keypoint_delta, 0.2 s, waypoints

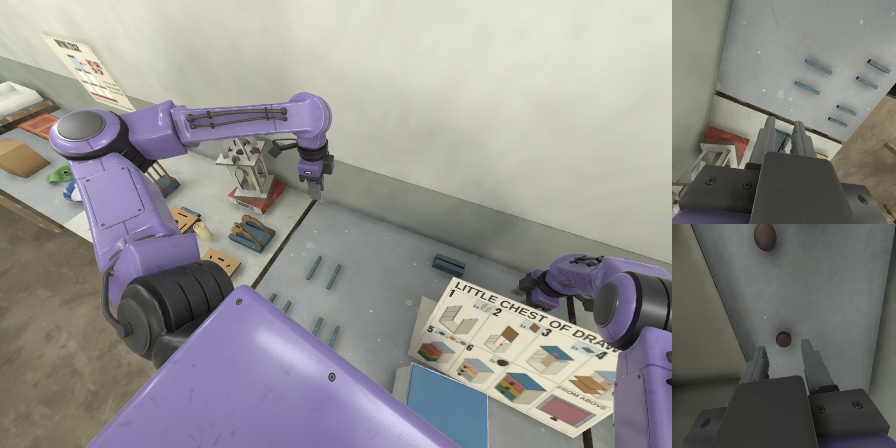R 562 699 208, 0 100 0, 43 0 90, 44. L -51 444 427, 0 100 0, -21 1 -98, 24. Base. Camera 770, 0 81 58, 100 0 0

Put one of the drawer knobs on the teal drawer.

R502514499499500499499500499 L500500500
